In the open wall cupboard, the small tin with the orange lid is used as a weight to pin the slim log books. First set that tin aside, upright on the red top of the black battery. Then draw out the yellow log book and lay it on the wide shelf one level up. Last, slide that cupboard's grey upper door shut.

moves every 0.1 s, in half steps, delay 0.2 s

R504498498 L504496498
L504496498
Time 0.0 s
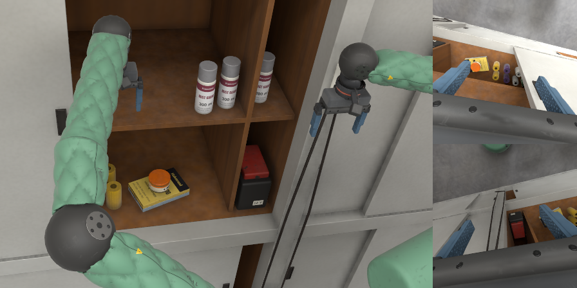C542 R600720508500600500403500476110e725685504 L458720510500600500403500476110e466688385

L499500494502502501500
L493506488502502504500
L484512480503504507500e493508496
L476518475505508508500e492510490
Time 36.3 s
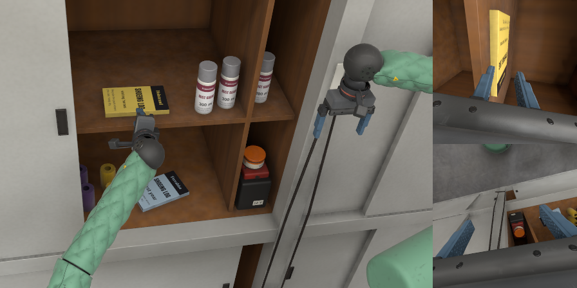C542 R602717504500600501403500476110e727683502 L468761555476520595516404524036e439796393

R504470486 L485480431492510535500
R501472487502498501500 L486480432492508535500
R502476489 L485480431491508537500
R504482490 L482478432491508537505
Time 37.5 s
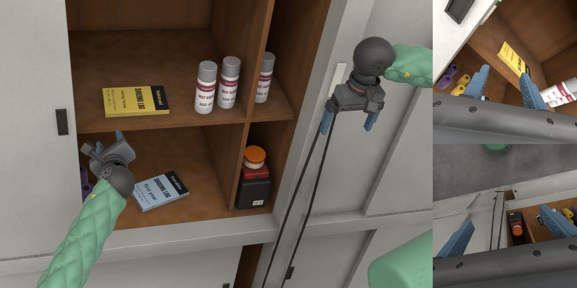C542 R603708498499600502403500474110e728680498 L452750517476521595580449531052e441762343

L436478481492508535500e506482490
L436478481491508537500
L437480484492508535500
L440482486493506533500
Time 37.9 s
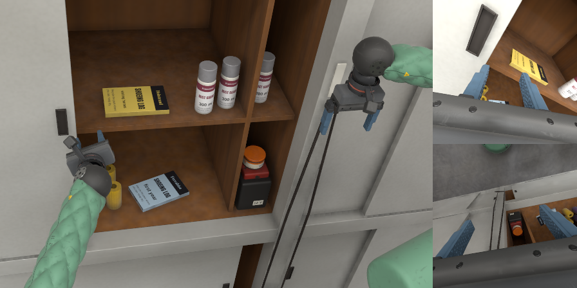C542 R603708498499600502403500474110e728680498 L438747513477521595592472529052e444755336

L454484487494504527500
L470486491495504518500
L487490494498502511500
hold
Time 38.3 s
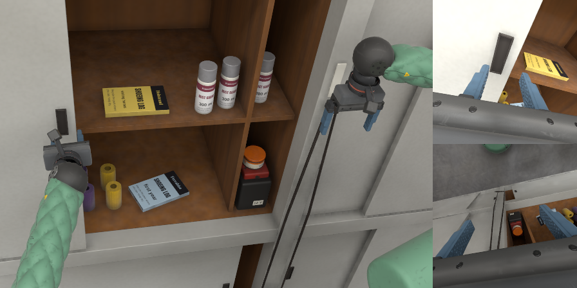C542 R603708498499600502403500474110e728680498 L426744511476521595597496525052e446748333

hold
hold
hold
R505496496
R508496495 L505498496
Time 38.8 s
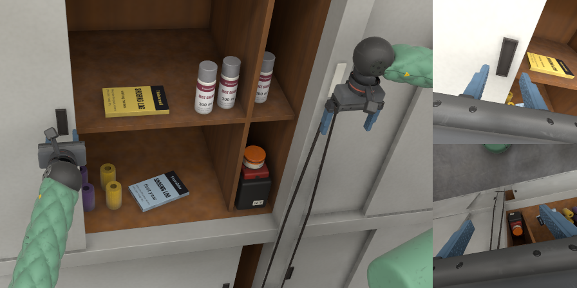C542 R603708498499600502403500474110e728680498 L424743510476521595597500524052e447747332

R508496495
hold
R505496496
hold
L504496500
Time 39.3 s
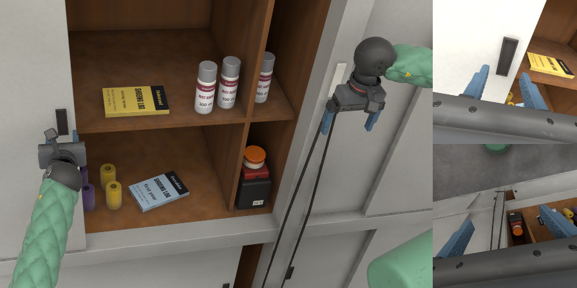C542 R603708498499600502403500474110e728680498 L424743510476521595597500524052e447747332

L502496508
L500496519
L496496536
L493498545
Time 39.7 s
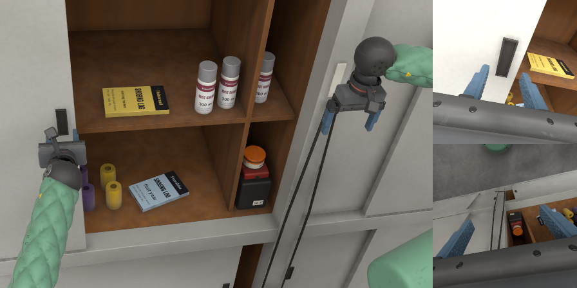C542 R603708498499600502403500474110e728680498 L424743511476521595597500524052e447748333

L492498547
L494496536
L499494521
L504494509
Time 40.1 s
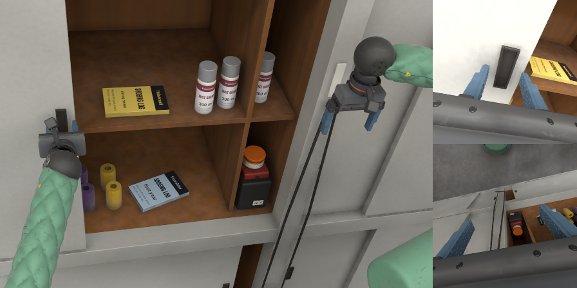C542 R603708498499600502403500474110e728680498 L421744521477521595597500524052e442757343

L506492502500500500460
L506496502500500500460
L503498502500500500460
R502500501 L503498502500500500490
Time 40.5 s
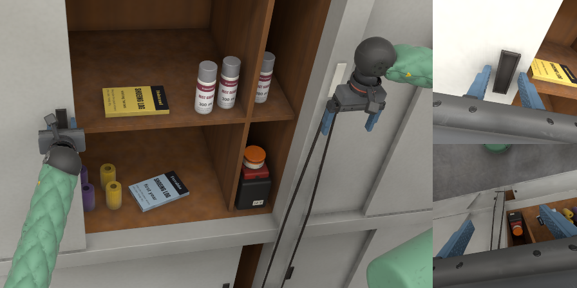C542 R603708497499600502403500474110e728680498 L421743523476521595597500524035e440762348

L503498502500500500490
L503498502500500500490
hold
hold
hold
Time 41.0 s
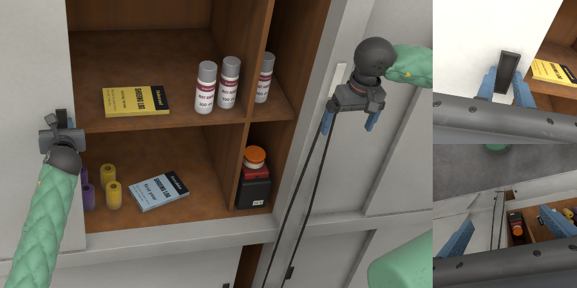C542 R603708498499600502403500474110e728680498 L421743523476521595597500524028e440763348

hold
L511498505
L525498506
L546498510
L569498515
L593498521
L612498526
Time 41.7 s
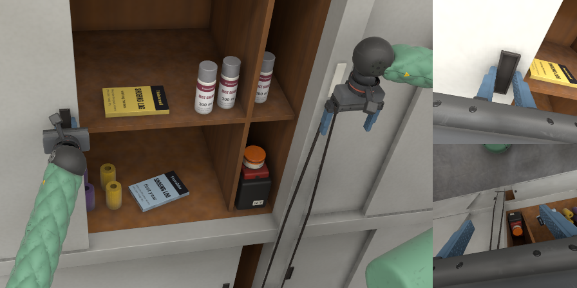C542 R602708498499600502403500474110e728680498 L425743523475521595597500525028e440764349

L622498528500504500500
L624498529e489580588
L624498529e493582597
L624498529e498580608
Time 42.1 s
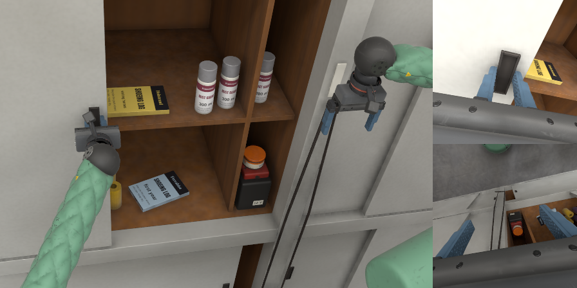C542 R603708498499600502403500474110e729680498 L445743528474521594596500526028e437774359

L624498529e501576610
L625498530
R507498497 L628498529
L630500530
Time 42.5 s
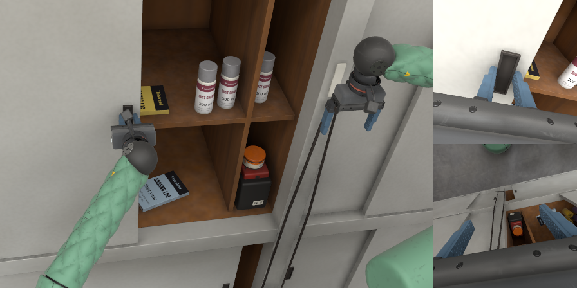C542 R603708498499600502403500474110e728679498 L466743534474521594596500526028e437787377

L628500529
L628500529
L628500529
L624500529e543534622
